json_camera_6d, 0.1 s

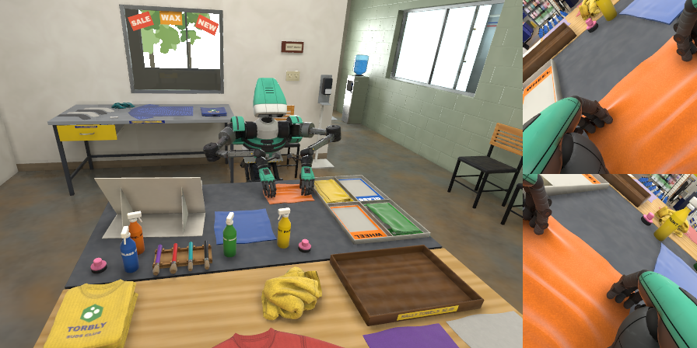R 50 100 1702, 4 92 39, 35 36 -87, 73, tips 14 2 124, 21 88 126, 4 92 126, -13 89 122, -26 86 110. L 233 94 1735, -11 92 38, -5 -38 92, 81, tips 13 4 124, 21 -91 126, 4 -94 125, -13 -92 122, -28 -93 108. Base. Camera 806, 4 -91 -41
{"right": {"position": [0.050, 0.100, 1.702], "rotation": [0.937, -0.174, 0.304, 0.348, 0.355, -0.868], "gripper": 0.073, "thumb": [0.014, 0.002, 0.124], "index": [0.021, 0.088, 0.126], "middle": [0.004, 0.092, 0.126], "ring": [-0.013, 0.089, 0.122], "little": [-0.026, 0.086, 0.110]}, "left": {"position": [0.233, 0.094, 1.735], "rotation": [-0.993, -0.080, -0.085, -0.048, -0.384, 0.922], "gripper": 0.081, "thumb": [0.013, 0.004, 0.124], "index": [0.021, -0.091, 0.126], "middle": [0.004, -0.094, 0.125], "ring": [-0.013, -0.092, 0.122], "little": [-0.028, -0.093, 0.108]}, "base": [0.000, 0.000, 0.000]}

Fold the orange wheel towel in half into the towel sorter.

{"right": {"position": [0.049, 0.103, 1.706], "rotation": [0.937, -0.173, 0.305, 0.348, 0.357, -0.867], "gripper": 0.095, "thumb": [0.014, -0.017, 0.120], "index": [0.021, 0.094, 0.126], "middle": [0.004, 0.095, 0.126], "ring": [-0.013, 0.095, 0.122], "little": [-0.028, 0.093, 0.108]}, "left": {"position": [0.233, 0.098, 1.739], "rotation": [-0.993, -0.078, -0.084, -0.047, -0.385, 0.922], "gripper": 0.080, "thumb": [0.015, 0.002, 0.125], "index": [0.021, -0.092, 0.126], "middle": [0.004, -0.093, 0.125], "ring": [-0.013, -0.093, 0.122], "little": [-0.028, -0.094, 0.108]}, "base": [0.000, 0.000, 0.000]}
